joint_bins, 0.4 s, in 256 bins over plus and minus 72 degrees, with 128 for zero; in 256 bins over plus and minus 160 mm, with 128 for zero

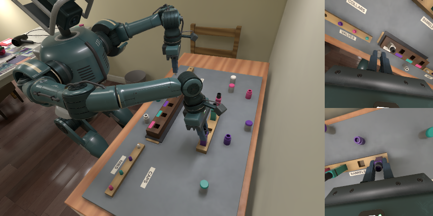R joints 100 12 -104 52 -85 76 41, 650 -99 85, 25 -1 -97, 0 -100 1, 20. L joints 102 38 -82 101 102 -103 -99, 442 149 166, 1 1 -100, 28 -96 -1, 10. Torso joints 292. Base. Camera 752 -512 604, -39 63 -67, 89 43 -11

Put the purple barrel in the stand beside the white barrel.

130 128 129 127 129 131 127 23 126 114 127 116 126 129 130 0 128 128 128 128
